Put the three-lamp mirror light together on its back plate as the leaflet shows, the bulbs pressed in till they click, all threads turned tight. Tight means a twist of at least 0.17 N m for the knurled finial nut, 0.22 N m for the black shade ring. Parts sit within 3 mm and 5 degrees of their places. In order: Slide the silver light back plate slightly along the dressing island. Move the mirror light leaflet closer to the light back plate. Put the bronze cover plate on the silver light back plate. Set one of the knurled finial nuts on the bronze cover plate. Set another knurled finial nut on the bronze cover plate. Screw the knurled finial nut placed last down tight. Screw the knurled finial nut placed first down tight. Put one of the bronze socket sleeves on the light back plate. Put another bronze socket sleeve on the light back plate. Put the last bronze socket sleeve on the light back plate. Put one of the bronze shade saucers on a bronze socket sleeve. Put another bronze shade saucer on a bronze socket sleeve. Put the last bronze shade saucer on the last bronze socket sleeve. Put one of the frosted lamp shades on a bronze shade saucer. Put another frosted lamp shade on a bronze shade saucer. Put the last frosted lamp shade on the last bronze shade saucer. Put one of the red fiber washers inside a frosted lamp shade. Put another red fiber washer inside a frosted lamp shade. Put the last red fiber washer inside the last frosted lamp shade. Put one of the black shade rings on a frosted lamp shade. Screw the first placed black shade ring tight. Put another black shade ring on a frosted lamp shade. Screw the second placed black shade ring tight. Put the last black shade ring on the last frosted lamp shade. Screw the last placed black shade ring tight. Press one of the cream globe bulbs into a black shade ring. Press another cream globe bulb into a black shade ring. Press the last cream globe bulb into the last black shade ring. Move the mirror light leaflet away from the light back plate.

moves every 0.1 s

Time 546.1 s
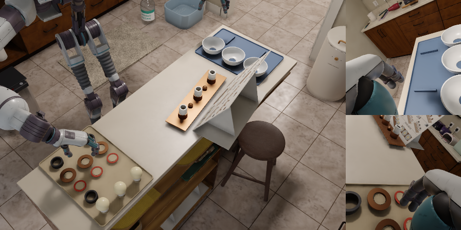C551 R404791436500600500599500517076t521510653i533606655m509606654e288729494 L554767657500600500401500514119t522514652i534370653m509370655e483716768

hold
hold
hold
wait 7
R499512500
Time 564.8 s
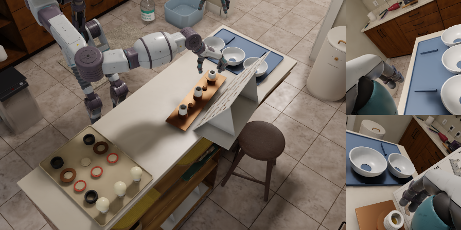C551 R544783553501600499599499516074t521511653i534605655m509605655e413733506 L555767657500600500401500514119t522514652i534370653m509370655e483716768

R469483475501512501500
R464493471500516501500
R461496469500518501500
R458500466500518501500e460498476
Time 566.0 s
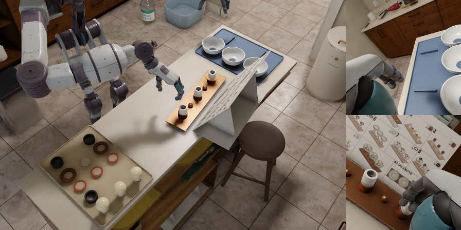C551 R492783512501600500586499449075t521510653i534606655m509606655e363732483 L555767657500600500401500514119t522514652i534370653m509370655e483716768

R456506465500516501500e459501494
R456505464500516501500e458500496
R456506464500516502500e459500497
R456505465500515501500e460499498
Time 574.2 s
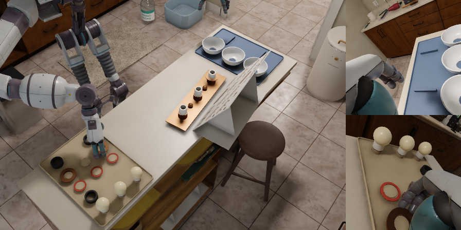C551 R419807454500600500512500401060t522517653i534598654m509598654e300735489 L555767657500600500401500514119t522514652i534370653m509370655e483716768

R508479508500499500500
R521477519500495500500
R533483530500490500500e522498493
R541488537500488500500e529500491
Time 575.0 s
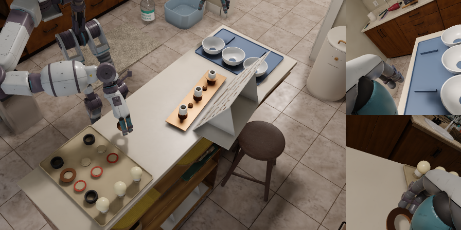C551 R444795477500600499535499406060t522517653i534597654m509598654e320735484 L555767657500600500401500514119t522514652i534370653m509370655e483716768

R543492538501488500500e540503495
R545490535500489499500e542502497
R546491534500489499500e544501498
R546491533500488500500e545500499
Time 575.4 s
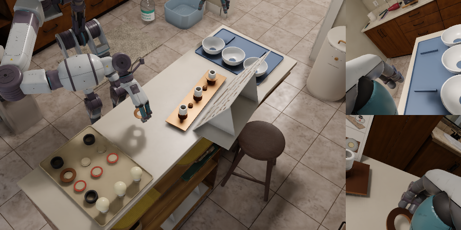C551 R465791493500600500552500414060t522517653i534597654m509598654e337736482 L555767657500600500401500514119t522514652i534370653m509370655e483716768

R547491533501488500500e546500501
R548490531501489499500e546499503
R548490530500489499500t500515498m500492499e546498505
R549492528500488500500e546498507
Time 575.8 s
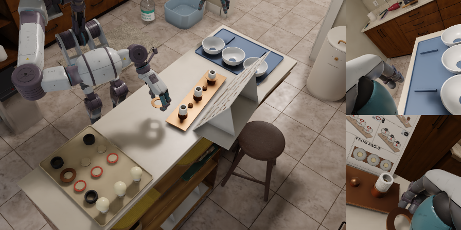C551 R485788506499600500565500424060t522517653i534597654m509598654e357736483 L555767657500600500401500514119t522514652i534370653m509370655e483716768

R550490527500488499500e546496508
R551491526500489499500e546496510
R551491525500489499500e545496512
R552490525500489499500e544495514
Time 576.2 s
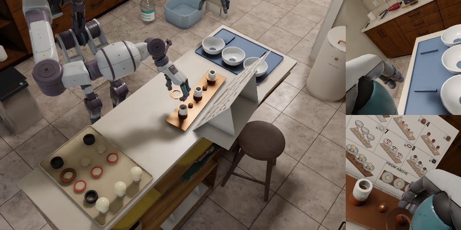C551 R504784515499600500575501434060t522517653i534597654m509598655e376734487 L555767657500600500401500514119t522514652i534370653m509370655e483716768

R551491524500489499500e543495515
R550493524500488499500e542496517
R547495522500488499500e538498517
R536503516500492499500e528502515
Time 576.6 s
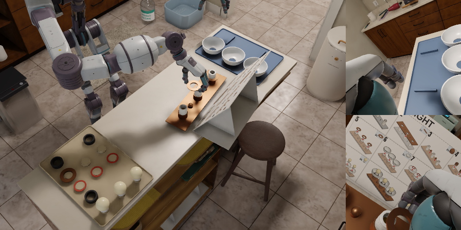C551 R524781525499600500585501448060t522517653i534597654m509598655e395731494 L555767657500600500401500514119t522514652i534370653m509370655e483716768

R522512510500496499500e517507511
R510510504e506506505
hold
hold
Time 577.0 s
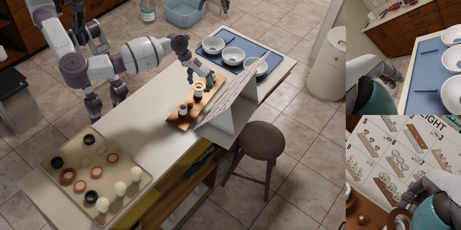C551 R530785528499600500587501451060t522517653i534597654m509598655e400733497 L555767657500600500401500514119t522514652i534370653m509370655e483716768

R499499499500500499500
R500500500
hold
hold
hold
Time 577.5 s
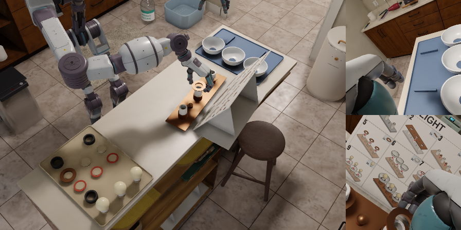C551 R530784528500600500587500451060t522517653i534597654m509598655e399733497 L555767657500600500401500514119t522514652i534370653m509370655e483716768

hold
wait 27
R500505500
R500509501
R500510501
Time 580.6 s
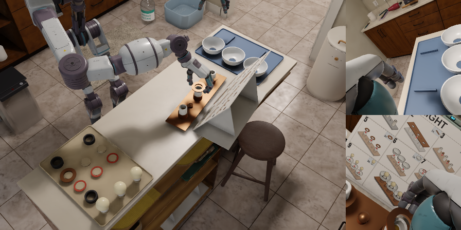C551 R530786528500600500587500451060t522517653i534597654m509598655e399735497 L555767657500600500401500514119t522514652i534370653m509370655e483716768

R500507500
R500506500
R500508500
R500511500
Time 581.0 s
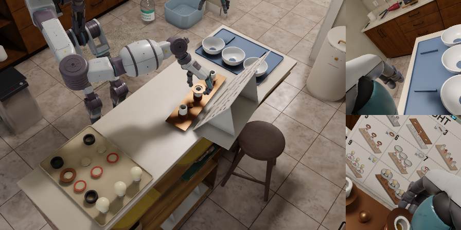C551 R530790528500600500587500451060t522517653i534597654m509598655e399736497 L555767657500600500401500514119t522514652i534370653m509370655e483716768

R499516500
R500519500e499507501
R500518500
R500511500
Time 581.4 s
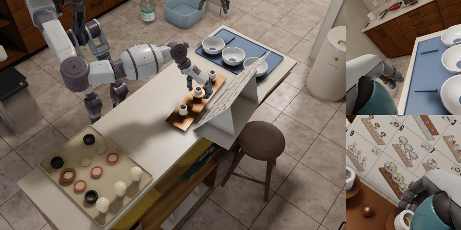C551 R530796528500600500587500451060t522517653i534597654m509598655e399739498 L555767657500600500401500514119t522514652i534370653m509370655e483716768

hold
hold
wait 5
Rt501513499i498493499
Rt500506500i499497500m500497500
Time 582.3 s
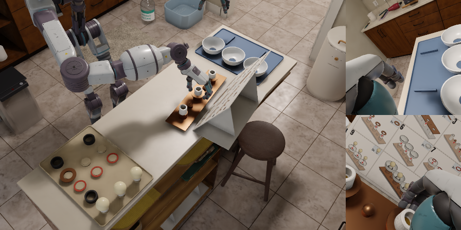C551 R530797528500600500587500451060t522517653i534597654m509598655e399740498 L555767657500600500401500514119t522514652i534370653m509370655e483716768

Rt500499500i501500500m500501500
Ri501501500
Ri500501500m500501500
Rt500499500i500501500m500501500
Rt500498500i500503500m500503500
Rt500495500i500506500m500506500
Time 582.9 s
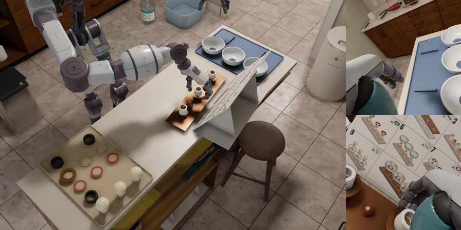C551 R530797528500600500587500451066t522514653i535600655m509600655e399740498 L555767657500600500401500514119t522514652i534370653m509370655e483716768

Rt500496500i499505500m500505500
Rt500498500
hold
Rt500501500
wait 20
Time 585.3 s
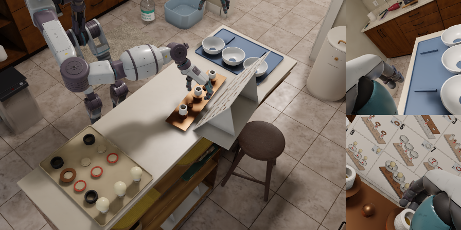C551 R530797528500600500587500451073t521511653i534604655m509605655e399740498 L555767657500600500401500514119t522514652i534370653m509370655e483716768

R500488500
R498475498t500499500i500502500m500501500
R486467489500499500500t500498500
R472471479500497500500e470482481
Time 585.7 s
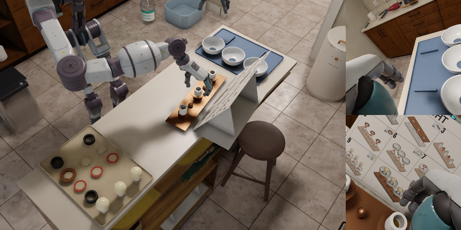C551 R527788525500600500588500452075t521510653i534606655m509606655e397737496 L555767657500600500401500514119t522514652i534370653m509370655e483716768

R461480469500496500500t500499500e457486476
R456490465501495500500e450492477
R454500464501494501500e446499479
R455499464501494500500e445497482
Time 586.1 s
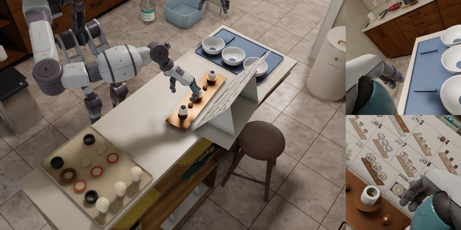C551 R511784513500600500591499458076t521510653i534606655m509606655e377733487 L554767657500600500401500514119t522514652i534370653m509370655e483716768

R455501465500495500500e445497485
R454501465500495501500e446496488
R454501464501495501500e447496491
R454501464501495501500e447496493
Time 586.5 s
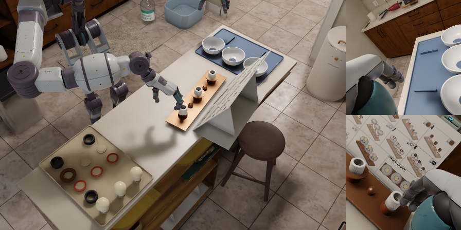C551 R490784497500600500594500466076t521510653i534606655m509606655e354731482 L555767657500600499401500514119t522514652i534370653m509370655e483716768

R454501464501495500500e447496496
R455501465501495500500e449495498
R455500464500495500500e450494500
R455501465500495501500e453495502
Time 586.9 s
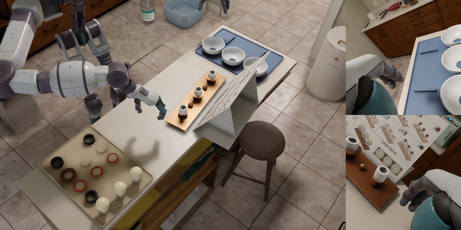C551 R473785485501600500596499472076t521510653i534606655m509606655e333730481 L555767657500600500401500514119t522514652i534370653m509370655e483716768

R454501464500495501500e454495505
R455501464501495500500e456494506
R454502464501495500500e458494507
R454502465501495500500e461496508
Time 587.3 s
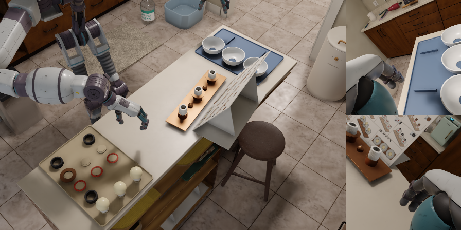C551 R452785468500600500598500480076t521510653i534606655m509606655e314727484 L555767657500600500401500514119t522514652i534370653m509370655e483716768

R455500464500495500500e464496509
R455501465500495501500e466497510
R455501464500495501500e470497510
R455500464500495500500e472496510
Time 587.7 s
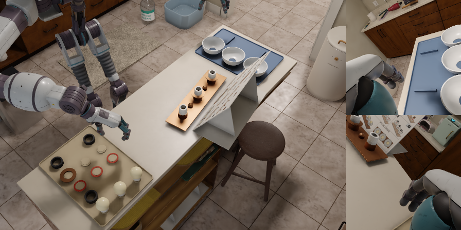C551 R433785454500600499599500488076t521510653i534606655m509606655e300726488 L555767657500600499401500514119t522514652i534370653m509370655e483716768

R454502464501495500500e475497509
R454502465501495501500e478499509
R455501465500495501500e481499508
R456500464500495500500e483498508
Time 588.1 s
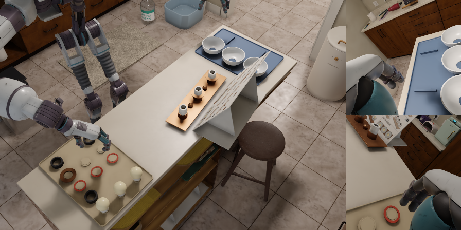C551 R414786439500600500600500495076t521510653i534606655m509606655e290725492 L554767657500600500401500514119t522514652i534370653m509370655e483716768

R455502465500495500500e487500506
R455500464500495500500e490500505
R455504466500495501500e492500504
R458505467500495501500e496500502
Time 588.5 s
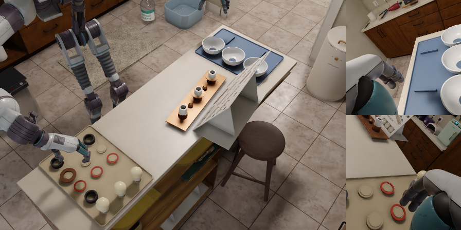C551 R395787425501600500600499503076t521510653i534606655m509606655e285725494 L555767657500600500401500514119t522514652i534370653m509370655e483716768

R469511476500496501500
R482515485
R493513494
hold
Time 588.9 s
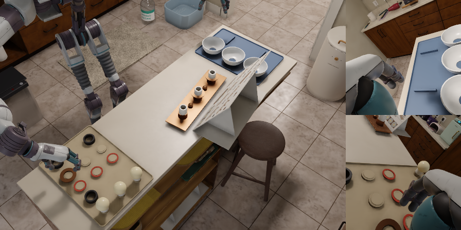C551 R388791420500600500600500506076t521510653i534606655m509606655e285727495 L555767657500600500401500514119t522514652i534370653m509370655e483716768

hold
hold
hold
hold
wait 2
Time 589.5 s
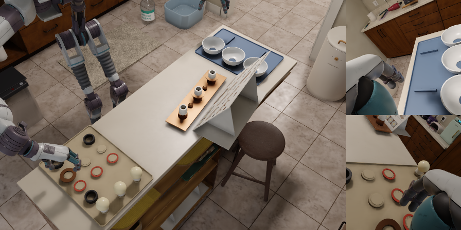C551 R388791420500600500600500505076t521510653i534606655m509606655e285727495 L555767657500600500401500514119t522514652i534370653m509370655e483716768

hold
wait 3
R500502500
R499512500
R499523501
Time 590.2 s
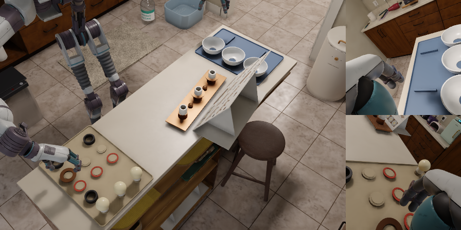C551 R388794420500600500600500505076t521510653i534606655m509606655e285727495 L555767657500600500401500514119t522514652i534370653m509370655e483716768

R499529501
R500527500
R499524500
R500520501
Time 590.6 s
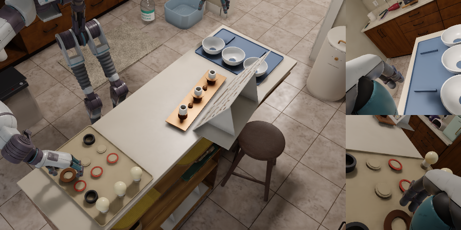C551 R388805420500600500600500505076t521510653i534606655m509606655e286731495 L555767657500600500401500514119t522514652i534370653m509370655e483716768

R500512501
R500504500
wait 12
Rt500503500i500497500m500497500
Rt500507500i500494500m500494500
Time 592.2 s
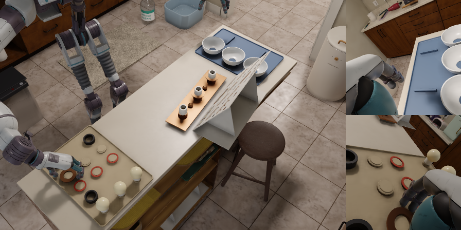C551 R388807420500600500600500505075t521510653i534606655m509605655e286732495 L555767657500600500401500514119t522514652i534370653m509370655e483716768

Rt500510500i500491500m500491500
Rt500511500i500490500m500494500
Rt500499500i500495500m500500499
Rt500503500i500499500m500498499
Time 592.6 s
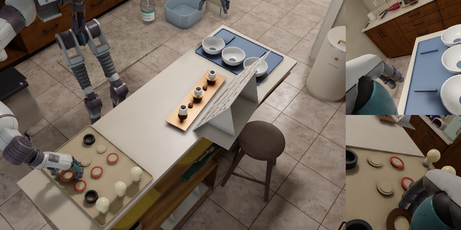C551 R388807420500600500600500505062t521516653i534598655m509600655e287732495 L555767657500600500401500514119t522514652i534370653m509370655e483716768

Rt501509500i499497500m500495499
Rt501516498i499494499m500492499
hold
Rt501515498i499491499m500490498
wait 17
R503490502e499493499
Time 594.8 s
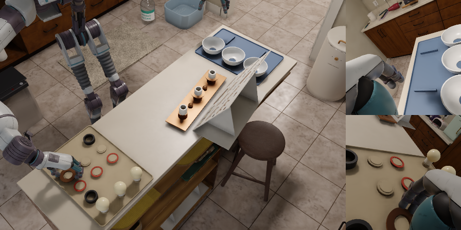C551 R388807420500600500600500505060t522518653i534598654m509599654e287732495 L555767657500600500401500514119t522514652i534370653m509370655e483716768

R509480506e498488499
R524477515
R538483525t500516498i500493499m499492499
R547489531
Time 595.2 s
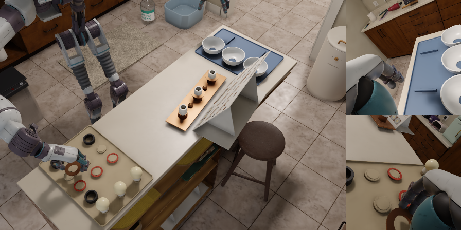C551 R397800426500600500600500505060t522518653i534598654m509598654e287729494 L554767657500600500401500514119t522514652i534370653m509370655e483716768

R549490531
R548491531e518499492
R548491531e520497491
R548491532e522498491
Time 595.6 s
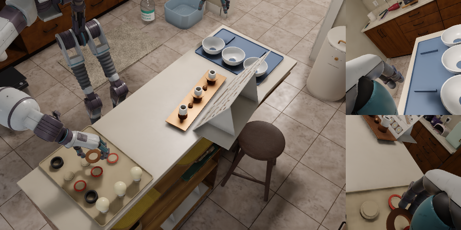C551 R417796438500600500600500505060t521518653i534598654m509599655e295729490 L555767657500600500401500514119t522514652i534370653m509370655e483716768

R548492532e524501491
R547491531e526501491
R548491531e529501490
R548491531e530501491
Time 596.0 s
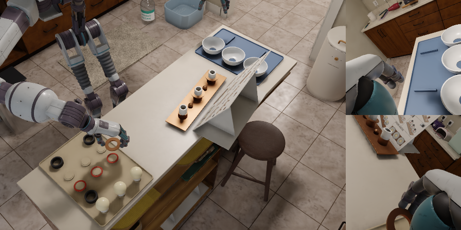C551 R437792451500600500600500505060t521518653i534598654m509599655e306729486 L555767657500600500401500514119t522514652i534370653m509370655e483716768

R548491531e533500491
R548490531e535498492
R547492531e537499493
R547491531e538499494
